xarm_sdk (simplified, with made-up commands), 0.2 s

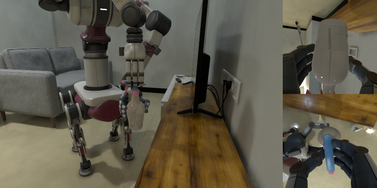R 619 -12 261, 0 0 -100, 88 -47 0, 9, tips 0 -15 145, 23 11 146, 0 12 146, -23 12 146. L 610 -10 139, 89 -33 -31, 35 94 1, 66, tips 0 43 145, 23 -37 147, 0 -41 147, -23 -39 147. Camera 1196 -312 404, -83 47 -28, 49 87 0
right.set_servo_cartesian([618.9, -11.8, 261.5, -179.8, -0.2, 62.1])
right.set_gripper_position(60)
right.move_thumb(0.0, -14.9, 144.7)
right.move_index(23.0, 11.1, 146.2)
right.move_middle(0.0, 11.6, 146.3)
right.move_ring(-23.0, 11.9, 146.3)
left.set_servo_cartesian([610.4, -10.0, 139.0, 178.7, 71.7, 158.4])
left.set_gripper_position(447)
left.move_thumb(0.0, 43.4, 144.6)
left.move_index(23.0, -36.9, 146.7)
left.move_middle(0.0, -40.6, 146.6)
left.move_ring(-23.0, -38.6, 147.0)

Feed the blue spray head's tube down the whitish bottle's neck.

right.set_servo_cartesian([618.9, -11.8, 261.5, -179.8, -0.2, 34.0])
right.set_gripper_position(0)
right.move_thumb(0.0, 5.9, 134.8)
right.move_index(23.0, 0.7, 141.9)
right.move_middle(0.0, -0.1, 141.1)
right.move_ring(-23.0, -1.2, 140.5)
left.set_servo_cartesian([610.4, -9.6, 139.4, 179.7, 71.8, 159.4])
left.set_gripper_position(347)
left.move_thumb(0.0, 22.4, 141.5)
left.move_index(23.0, -25.4, 145.1)
left.move_middle(0.0, -29.1, 145.5)
left.move_ring(-23.0, -27.2, 145.7)
